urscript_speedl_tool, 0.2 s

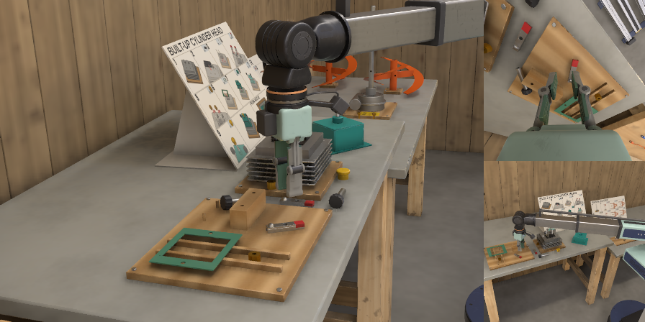R 60 375 991, 0 100 1, 39 0 -92, 26. Base. Camera 446, -1 32 95, 100 4 0

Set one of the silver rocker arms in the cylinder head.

speedl(in_tool([-0.019, 0.040, 0.045, -0.01, 0.00, 0.34]), a=5)
rq_move(184)
set_base([0.000, 0.000, 0.00])
